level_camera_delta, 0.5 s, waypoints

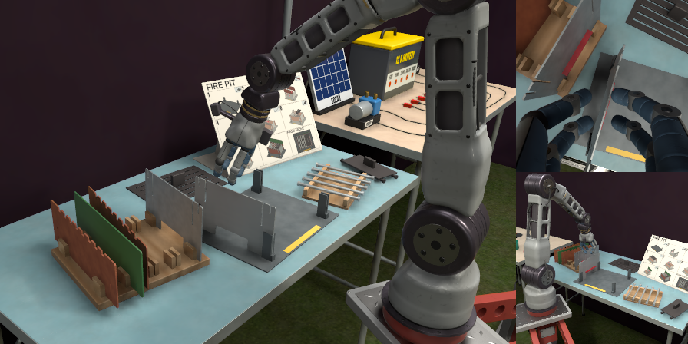R -35 493 1054, -30 94 14, 31 -4 95, 21, tips 18 -19 146, 18 19 146, -18 19 147, -18 -19 147. Base. Camera 681, 3 42 91, 100 -6 0

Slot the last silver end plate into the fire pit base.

R472494497499432491501t500500500i500500500m500500500r500500500 B500500500
